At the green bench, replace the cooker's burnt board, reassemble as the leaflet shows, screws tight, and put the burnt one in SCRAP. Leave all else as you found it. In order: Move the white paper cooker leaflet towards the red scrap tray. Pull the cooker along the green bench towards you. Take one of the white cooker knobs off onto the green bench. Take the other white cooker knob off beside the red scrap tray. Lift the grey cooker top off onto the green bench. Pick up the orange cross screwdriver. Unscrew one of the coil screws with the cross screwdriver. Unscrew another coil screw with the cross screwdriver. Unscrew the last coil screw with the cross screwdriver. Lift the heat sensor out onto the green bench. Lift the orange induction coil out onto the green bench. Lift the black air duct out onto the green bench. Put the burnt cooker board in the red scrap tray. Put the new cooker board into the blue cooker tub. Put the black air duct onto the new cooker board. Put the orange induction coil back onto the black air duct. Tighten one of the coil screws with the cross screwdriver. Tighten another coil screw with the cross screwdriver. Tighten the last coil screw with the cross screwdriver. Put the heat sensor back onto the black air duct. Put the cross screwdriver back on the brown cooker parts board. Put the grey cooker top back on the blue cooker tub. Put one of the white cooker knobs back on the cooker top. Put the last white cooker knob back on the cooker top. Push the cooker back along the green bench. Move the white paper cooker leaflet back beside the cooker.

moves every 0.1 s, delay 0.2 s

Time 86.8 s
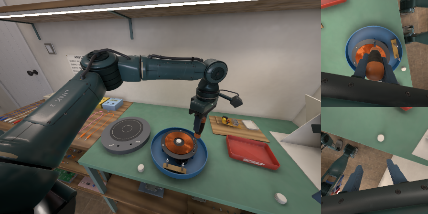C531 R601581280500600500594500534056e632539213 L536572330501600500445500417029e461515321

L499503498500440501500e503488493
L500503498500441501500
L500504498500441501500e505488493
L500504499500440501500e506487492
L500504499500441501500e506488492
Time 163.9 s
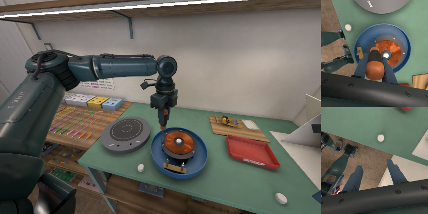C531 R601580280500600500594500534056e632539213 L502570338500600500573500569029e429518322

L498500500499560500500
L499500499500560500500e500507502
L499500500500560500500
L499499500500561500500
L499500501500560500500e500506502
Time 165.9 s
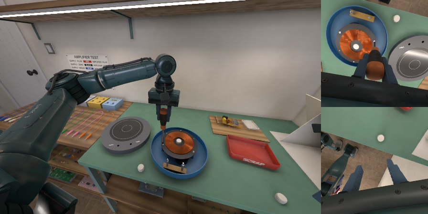C531 R601580280500600500594500534056e632539213 L502570340500600500410500544029e430532326

L500505500500478500500
L499503501500454500500e498495499
L498502500500442500500
L498503500500439500500
L498503500500438500500e499497499
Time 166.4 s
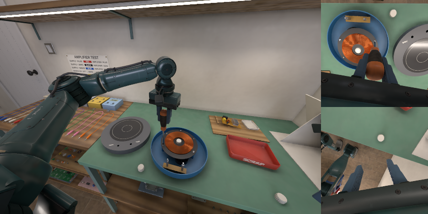C531 R601581280500600500594500534056e632539213 L502572340500600500403500524029e429532326

L498503500500439500500
L499503499500438500500e498493498
L499503499500439501500
L499503499500438501500
L499503499500439500500e499496499
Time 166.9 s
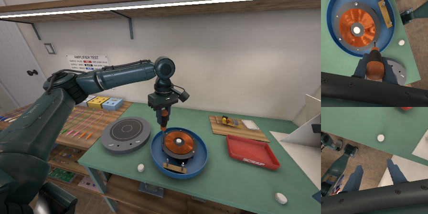C531 R601580280500600500594500534056e632539213 L501572339500600501434501425029e428529325

L499503498500439500500
L500503498500439500500e499493498
L500503499500438500500
L501503499499438500500
L501503499499438500500e501494499
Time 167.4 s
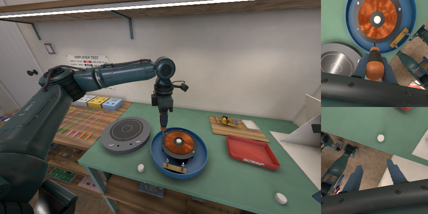C531 R601580280500600500594500534056e632539213 L501571339500600501536501407029e428526324

L501503499500438500500
L501503499500440500500
L501503500500439500500e501493498
L501503500500439500500
L501503500500438500500
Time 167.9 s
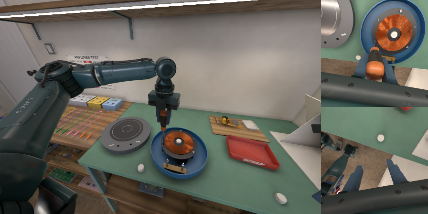C531 R601581280500600500594500534056e632539213 L502572338500600500599500489029e428523323

L501503501500439500500e500491497
L501503501500443500500
L500503501500462500500
L500503500500485500500
hold
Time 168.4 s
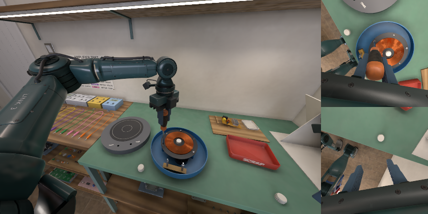C531 R601580280500600500594500534056e632539213 L502571339500600500566500575029e429519322

hold
L500499500
L500495500499503500500
L499494500499523500500
L499496499500546500500
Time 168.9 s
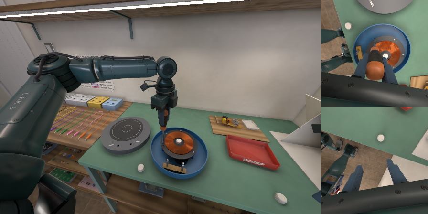C531 R601580280500600500594500534056e632539213 L502571339500600500557500582029e429519322

L499499499500558500500e499506502
L499500500500560500500
L499500500499560500500
L499500500499560500500e500507502
L498500500500560500500
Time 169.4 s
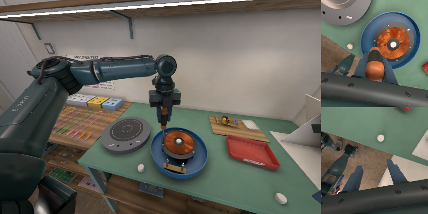C531 R601580280500600500594500534056e632539213 L502570338500600500600500500029e428523323

L499499500500561500500
L499500501500560500500e500504501
L499500502500561500500
L499499501500561500500
L499500501500560500500
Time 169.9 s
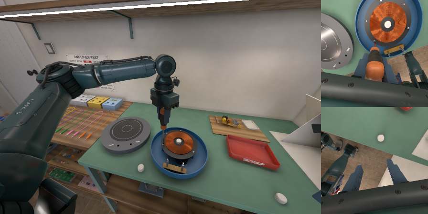C531 R601580280500600500594500534056e632539213 L501570339500600500546500411029e428525324

L500500501500560500500e502506502
L500500502500560500500
L501500501500561500500
L501500501500560500500e501504501
L501500501500560501500
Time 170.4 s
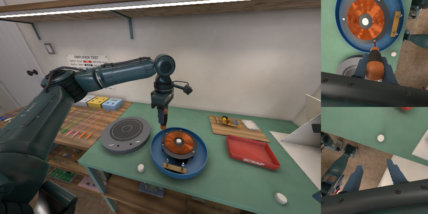C531 R601580280500600500594500534056e632539213 L501570339500600500442500418029e428530325

L501499501500560500500
L502500500499561500500e501504501
L501500500499560500500
L501501500500560500500
L501502500500556500500
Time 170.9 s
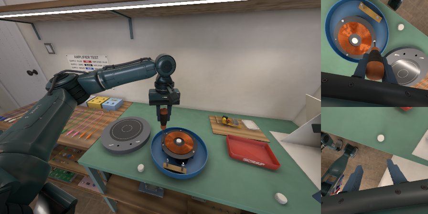C531 R601580280500600500594500534056e632539213 L501570340500600500400500503029e429531325

L501505499500536500500
L501507499500510500500
L500505500500478500500e498496499
L499502501500454500500
L498502501500442500500
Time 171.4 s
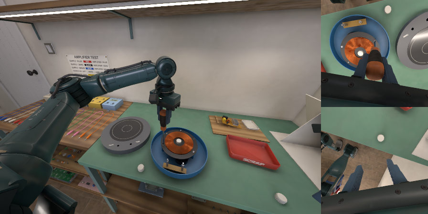C531 R601580280500600500594500534056e632539213 L502571340500600500414500552029e430534326

L498502500500440500500
L498502500500439500500e499495499
L498502499500438500500
L499503499500438500500
L499503499500439501500e500495499
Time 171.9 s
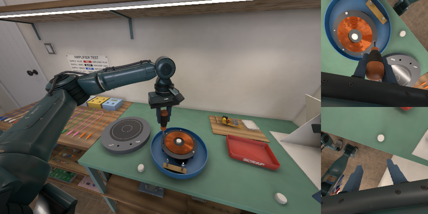C531 R601581280500600500594500534056e632539213 L501572340501600501414501450029e428532325

L499503499500439501500
L499503499500439500500
L499503499500440500500e498493498
L500503499500440500500
L500503498500439500500
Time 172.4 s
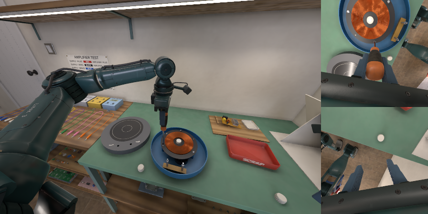C531 R601580280500600500594500534056e632539213 L501571339500600501504501400029e428529325

L501503499500439500500
L501503499499439500500e500492498
L501503499499439500500
L501503499500439500500
L501503499500438500500
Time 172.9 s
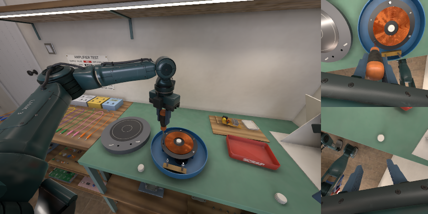C531 R601580280500600500594500534056e632539213 L501571339500600500590500457029e428525324

L501503500500438500500e501493498
L501503501500439500500
L501503501500439500500
L501502501500443500500e501492498
L500499501500463500500
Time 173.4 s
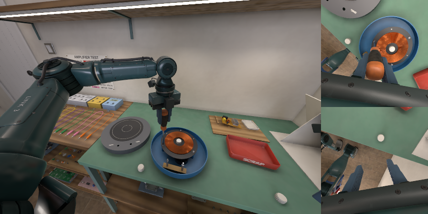C531 R601580280500600500594500534056e632539213 L502571339500600500579500561029e429522323

L500495500500489500500
L500494500500521500500
L499495499500546500500
L499499499499558500500e499507502
L499500499499560500500
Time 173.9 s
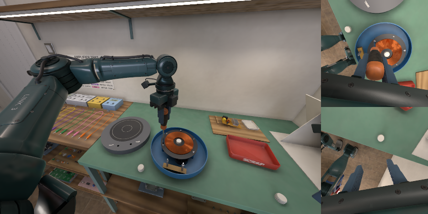C531 R601580280500600500594500534056e632539213 L502570339500600500573500569029e429520322

L499499500500561500500
L498500500500560500500e500507502
L499500500500560500500
L499500501500560500500
L499500501500561501500e500504501
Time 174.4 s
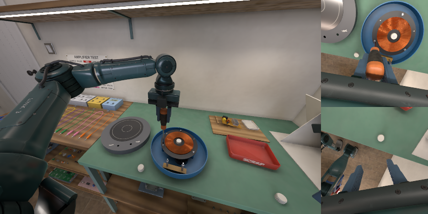C531 R601580280500600500594500534056e632539213 L501570338500600500591500458029e428525324

L499500501499561501500
L499500501499560500500
L499500501499561500500
L500499502500561500500e500504501
L501500501500560500500
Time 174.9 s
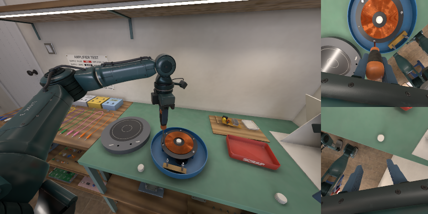C531 R601580280500600500594500534056e632539213 L501570339500600500515500401029e428528324

L501500501500560500500
L500500501500560500500e501504501
L501499501500561500500
L501499501499560500500
L501500500499560500500
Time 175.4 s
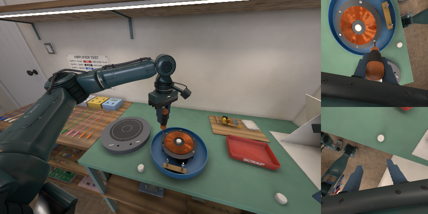C531 R601580280500600500594500534056e632539213 L501569339500600500413500450029e429531325

L501501500500560500500e502503501
L502501500500561500500
L502501500500557500500
L501501500499536500500
L500501499500514500500
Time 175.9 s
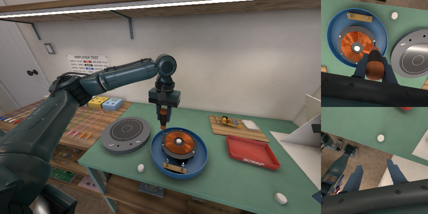C531 R601580280500600500594500534056e632539213 L502570340500600500415500552029e430534326

hold
L500500500
hold
L500503500
L500506500500496500500
L499505500500476500500e497498499
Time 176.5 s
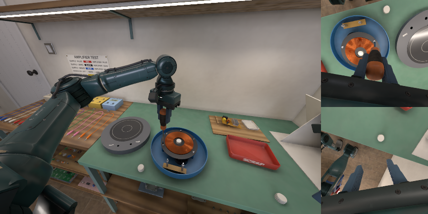C531 R601580280500600500594500534056e632539213 L502570339500600500422500563029e430535326

L498503501500454500500e498496499
L498503500500443500500
L498503500500441500500
L498503500500440500500e499495499
L499503500500440501500
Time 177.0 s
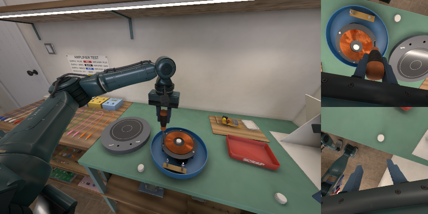C531 R601580280500600500594500534056e632539213 L502571340501600500401501514029e429534326

L499503499500440501500
L499503499500440500500e499496499
L498503499500440500500
L499503499500441500500e497494498
L500503498500440500500
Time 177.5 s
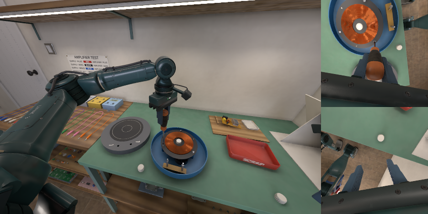C531 R601581280500600500594500534056e632539213 L501571339500600501441501419029e429532325

L500503498500440500500
L500503499500441500500e500495499
L500503499500440500500
L501503499500440500500
L501503499500441500500e501495499
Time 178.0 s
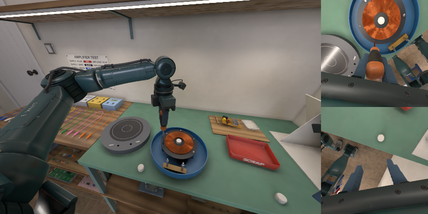C531 R601580280500600500594500534056e632539213 L501571339500600501552500414029e428528324

L501503500500440500500
L501503500500440500500e500492498
L501503500500440500500
L501503500500439500500
L501503501500441500500e500493498
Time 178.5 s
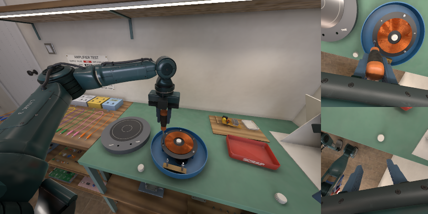C531 R601580280500600500594500534056e632539213 L502571338500600500600500505029e429524324

L501503501500441500500
L500503501500440500500
L500503501500444500500
L500503501500464500500
L500503501500485500500e501496499
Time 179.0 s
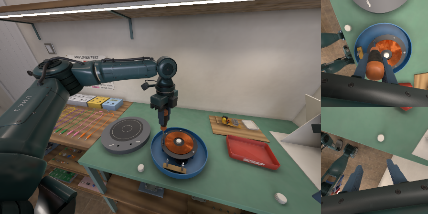C531 R601580280500600500594500534056e632539213 L502571339500600500545500590029e429521323

L500503500
hold
R496501503500501500478 L500501500
R478505519500505500500 L500492500
R458509536500509500500 L500479500
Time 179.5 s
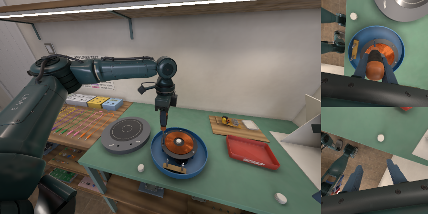C531 R601581280500600500594500534055e632539213 L502571339500600500524500597029e429520322

R447511544500511500500 L498463501
R445511545501512500500 L493456500
R445512545501512500500e476495565 L476464497
R446512544501512500500e470497562 L458480495
R445511545501512500500e464497559 L447492495
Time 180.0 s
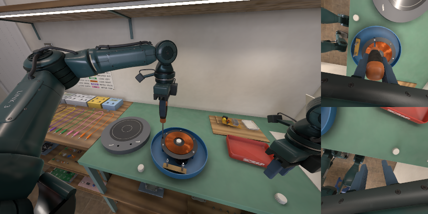C531 R578585299500600500599500517034e625537245 L500556339501600500524500597029e426515319

R445511546501512501500 L445498494e454508482
R446511546501512501500 L445500493
R446511546501512500500 L444500493
R446512545501512500500 L444500494
R446511545501512500500 L449500495
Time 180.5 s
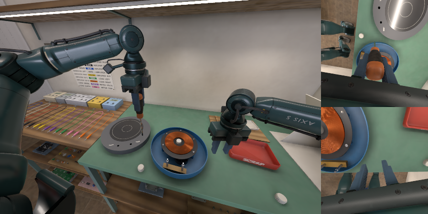C531 R550591322500600500600500495034e602537273 L473553335501600500524499597029e402520309

R446512545501512500500 L467500496
R450511542501511500500
R468507527501508500500
R488503511
hold
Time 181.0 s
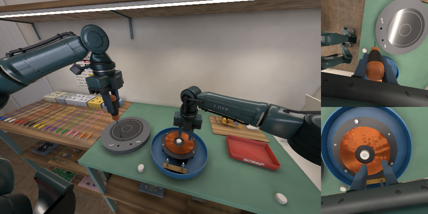C531 R522597343501600500597499475034e571541288 L456553333501600500524500597029e392525302

R502500501
hold
R503505502500500501500
R504511503
R503518502
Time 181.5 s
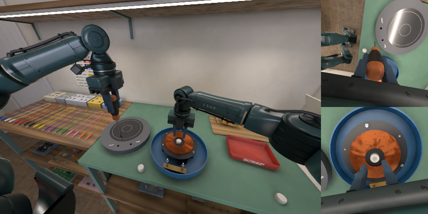C531 R521597345501600501596500474034e570541288 L456553333501600500524500597029e392525302

R501522501
R500518500
R500511500
R500505500
R500502500500500500466
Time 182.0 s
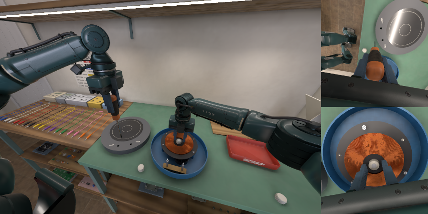C531 R522606346500600501596500474034e571546288 L456553333501600500524500597029e392525302

hold
hold
hold
hold
hold
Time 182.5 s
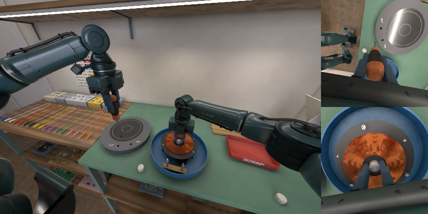C531 R522607346500600501596500474024e570546288 L456553333501600500524500597029e392525302

R500498500
R500488500
R500478500
R500482500
hold
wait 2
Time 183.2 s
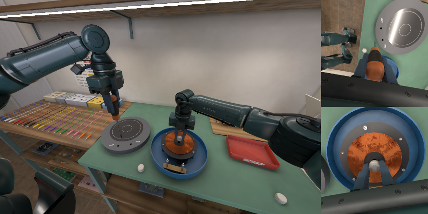C531 R522600346500600501596500474024e571543288 L456553333501600500524500597029e392525302

R508500480
R516500459
R522500449501500500500
R521501449
R520501449
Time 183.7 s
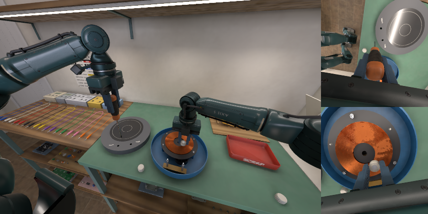C531 R528601332500600502596501474024e585542283 L456553333501600500524500597029e392525302

R521501449
R521501449
R520503451
R515507464
R509513479
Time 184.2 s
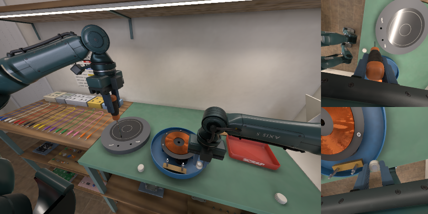C531 R537602309500600502596501474024e602541274 L456553333501600500524500597029e392525302

R503528490
R501540495
R500535497
R500519499
R500507500
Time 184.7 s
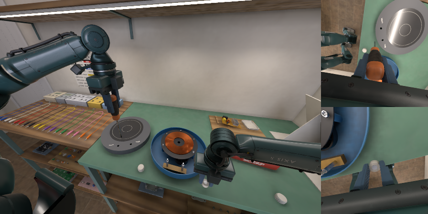C531 R541615300500600500596500474024e608546268 L456553333501600500524500597029e392525302

R500502500500500501516
hold
hold
hold
hold
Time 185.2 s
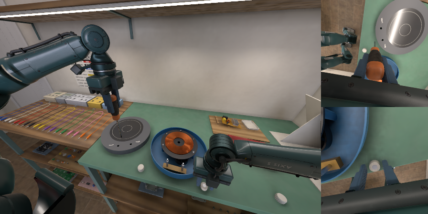C531 R541618301499600501596501474040e608549268 L456553333501600500524500597029e392525302

hold
R500473502
R499450508500500499516e499470501
R496453528
R492475549
R489489563
